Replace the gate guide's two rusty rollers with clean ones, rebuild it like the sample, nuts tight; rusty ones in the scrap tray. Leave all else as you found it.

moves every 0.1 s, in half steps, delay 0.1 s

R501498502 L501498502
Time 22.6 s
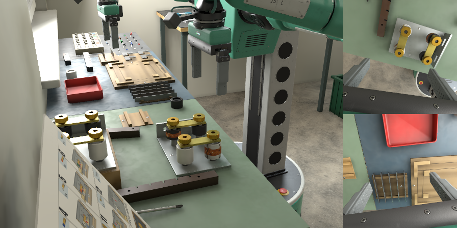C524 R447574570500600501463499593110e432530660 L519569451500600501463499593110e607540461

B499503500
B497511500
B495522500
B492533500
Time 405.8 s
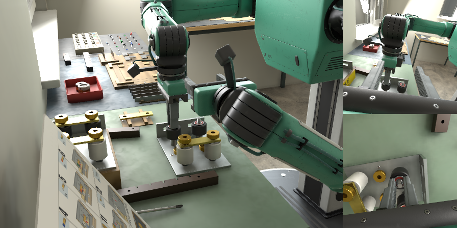C524 R497604472500600500473500596015e487547564 L514561438472506596596499528059e600609417

R501532502
R501534502
hold
hold
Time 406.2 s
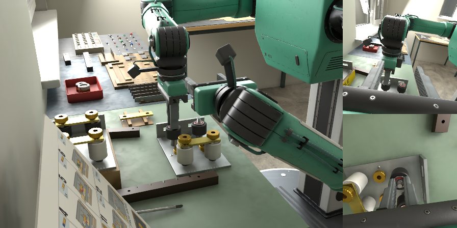C524 R497604472499600500473500596015e487548564 L515561438472506596596500528059e600609417

hold
R501540502
R501546502
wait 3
R501494502e498488499 L502500488
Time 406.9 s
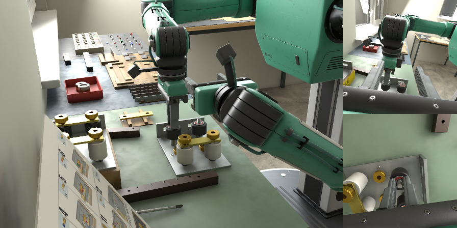C524 R497604472499600500473500596015e487548564 L515561438472506596596500528059e600609417

R498444508 L507500471
R482416530 L517496451
R467424561 L525492439
R450460581 L525496426
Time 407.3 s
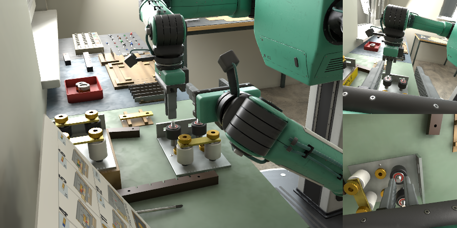C524 R495595474500600500473500596015e485542567 L516562431472506596596499528059e601608415

R439488588e472494584 L523500417
R438502592e475500589 L523502417e509460471
R440504593e479506588 L524500428e519454466
R440508593e484510585 L521498446e513462472
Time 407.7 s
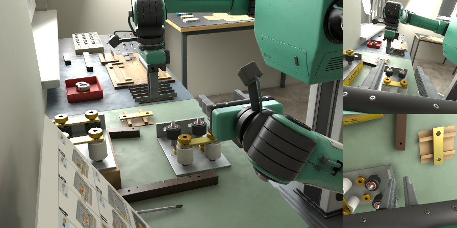C524 R483590493500600500473500596015e480539586 L521561413472506596596499528059e603601409

R442510587e491510579 L512498468e500478487
R451518573e495514565 L505498485
R465524554e497516543
R483518528e499510523 L501500502
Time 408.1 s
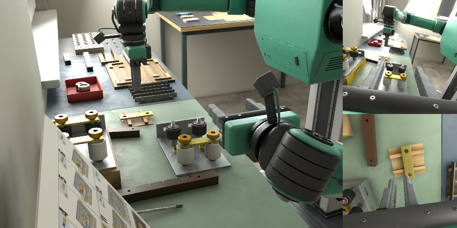C524 R471593511500600500473500596015e477542604 L524561404472506596596499528059e605595405

hold
R501500502
R501498502
hold
